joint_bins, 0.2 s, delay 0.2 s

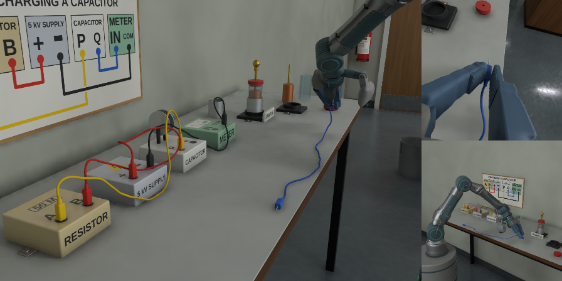R joints 16 26 105 -65 41 -70, 587 -314 935, 20 -68 -71, -97 -24 -4, 10. Torso joints 57. Base. Camera -41 943 1237, 66 -69 -31, -72 -69 1

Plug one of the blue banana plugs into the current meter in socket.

123 125 120 160 136 127 0 128 128 128 128
